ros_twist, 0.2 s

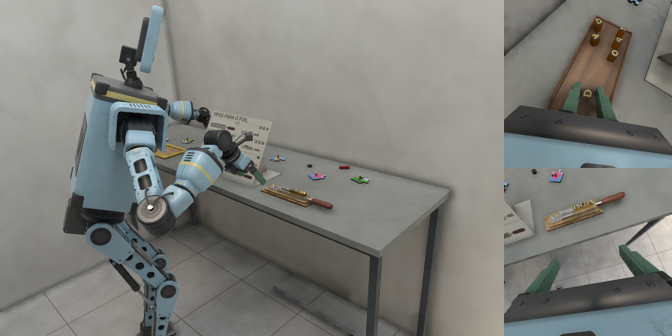R 399 -390 172, 58 16 -79, 27 -96 0, 110. L 601 475 35, 43 -52 -74, -76 -65 1, 27. Base. Camera -82 -1575 701, 35 86 -36, 91 -40 -6

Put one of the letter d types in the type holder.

right_twist: {linear: {x: 0.000, y: 0.000, z: 0.000}, angular: {x: 0.00, y: 0.00, z: 0.00}}
right_gripper: {position: 0.110}
left_twist: {linear: {x: 0.000, y: 0.000, z: 0.000}, angular: {x: 0.00, y: 0.00, z: 0.00}}
left_gripper: {position: 0.008}
cmd_vel: {linear: {x: 0.000, y: 0.000}, angular: {z: 0.00}}
